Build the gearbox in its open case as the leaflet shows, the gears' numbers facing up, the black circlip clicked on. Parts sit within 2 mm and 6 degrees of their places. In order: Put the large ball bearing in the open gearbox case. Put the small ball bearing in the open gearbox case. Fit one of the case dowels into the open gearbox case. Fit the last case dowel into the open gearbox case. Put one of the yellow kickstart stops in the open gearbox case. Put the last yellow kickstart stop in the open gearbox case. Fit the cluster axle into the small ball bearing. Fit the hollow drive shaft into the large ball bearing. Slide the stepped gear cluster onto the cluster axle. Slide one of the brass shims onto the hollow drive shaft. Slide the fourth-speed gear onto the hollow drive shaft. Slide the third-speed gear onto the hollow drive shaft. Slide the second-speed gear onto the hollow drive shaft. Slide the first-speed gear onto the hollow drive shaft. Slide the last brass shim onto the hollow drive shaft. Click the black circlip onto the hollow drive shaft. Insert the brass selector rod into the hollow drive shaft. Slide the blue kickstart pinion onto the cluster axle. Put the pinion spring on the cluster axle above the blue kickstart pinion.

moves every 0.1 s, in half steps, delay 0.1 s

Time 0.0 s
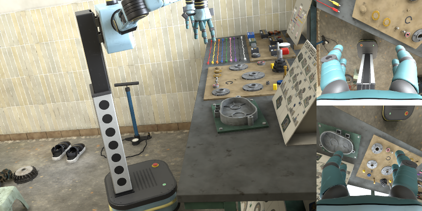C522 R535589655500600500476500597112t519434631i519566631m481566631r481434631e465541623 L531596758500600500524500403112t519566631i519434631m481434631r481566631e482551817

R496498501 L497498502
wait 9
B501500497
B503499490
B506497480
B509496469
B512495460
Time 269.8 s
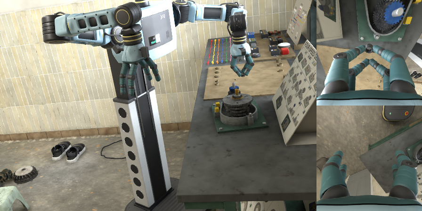C522 R468589525500600500563500578112t519434631i519566631m481566631r481434631e401541561 L566627632501600500400501503013t519514630i519485631m481495630r481506630e579577705

L438492429
L459522456
L480528480
hold
hold
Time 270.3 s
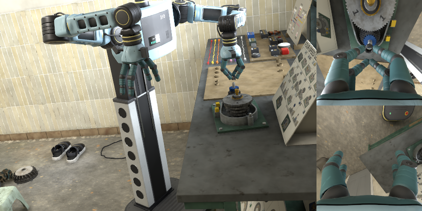C522 R468589525500600500563500578112t519434631i519566631m481566631r481434631e401541561 L556627620500600500400500503013t519514630i519485631m481495630r481506630e578578694

hold
hold
hold
L500500503
L501500504
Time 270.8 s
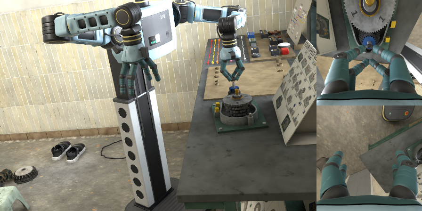C522 R468589525500600500563500578112t519434631i519566631m481566631r481434631e401541561 L556627620500600500400500503013t519514630i519485631m481495630r481506630e578578694

hold
L501500504
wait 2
L500504503
L500508503
L500510503
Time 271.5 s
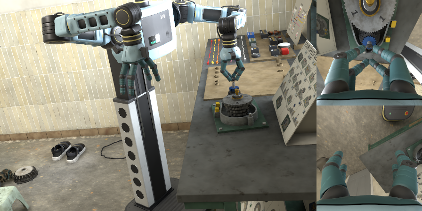C522 R468589525500600500563500578112t519434631i519566631m481566631r481434631e401541561 L556628620500600500400500503013t519514630i519485631m481495630r481506630e578579694

L500512503
L500520503
L498526504
L498530504
L500528503
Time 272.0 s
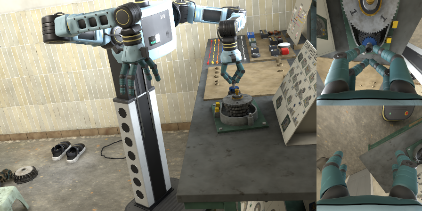C522 R468589525500600500563500578112t519434631i519566631m481566631r481434631e401541561 L556632620500600500400500503013t519514630i519485631m481495630r481506630e577580694

L500518503
hold
hold
L500502503
hold
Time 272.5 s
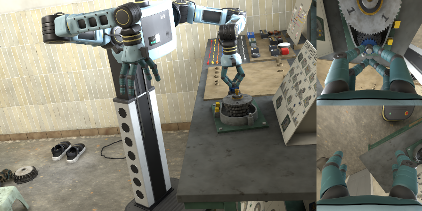C522 R468589525500600500563500578112t519434631i519566631m481566631r481434631e401541561 L556635620500600500400500503013t519514630i519485631m481495630r481506630e577581694

hold
Lt500496499i500506498m500506498r500494498
Lt500499500i500499500m500501500r500501500
Lt500502500i500498500m500498500r500502500
Lt500504500i500496500m500496500r500504500
Lt500511500i500490500m500484500r500514500
Lt500517500i500487499m500480500r500518500
Lt500509500i500492500r500516500
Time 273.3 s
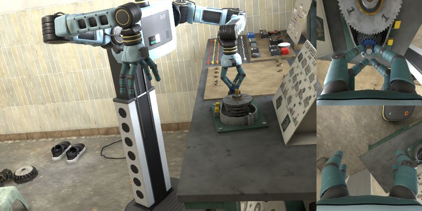C522 R468589525500600500563500578112t519434631i519566631m481566631r481434631e401541561 L556635620500600500400500503028t519522631i519478631m481485631r481515631e577581694

hold
hold
Lm500498500
L500486503
L500460503
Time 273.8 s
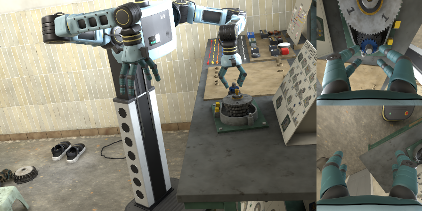C522 R468589525500600500563500578112t519434631i519566631m481566631r481434631e401541561 L556635620500600500400500503040t519528631i519472631m481473631r481528631e577581694

L499428496
L498402481
L498398454
L496412422
L496432395
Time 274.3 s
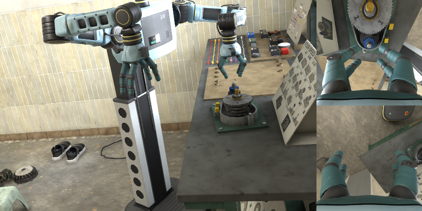C522 R468589525500600500563500578112t519434631i519566631m481566631r481434631e401541561 L556619615500600500400500503040t519528631i519472631m481472631r481528631e577574687

L495448381
L494460389500502500500
L494470409
L496480438
L497490467
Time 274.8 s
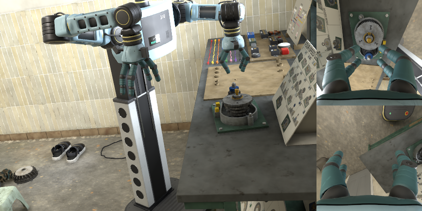C522 R468589525500600500563500578112t519434631i519566631m481566631r481434631e401541561 L555610593499600502400499504040t519528631i519472631m481472631r481528631e567567667

L500496487
hold
hold
hold
hold
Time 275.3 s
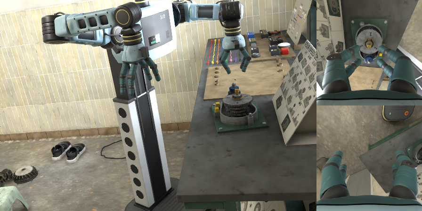C522 R468589525500600500563500578112t519434631i519566631m481566631r481434631e401541561 L555609590500600500400500504040t519528631i519472631m481472631r481528631e566567665

hold
hold
hold
hold
hold
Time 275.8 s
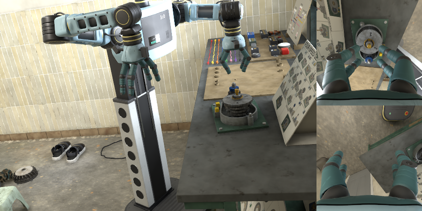C522 R468589525500600500563500578112t519434631i519566631m481566631r481434631e401541561 L555609590500600500400500504040t519528631i519472631m481472631r481528631e566567665

hold
hold
hold
hold
hold
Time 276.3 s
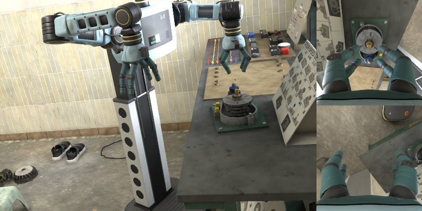C522 R468589525500600500563500578112t519434631i519566631m481566631r481434631e401541561 L555609590500600500400500504040t519528631i519472631m481472631r481528631e566567665

done
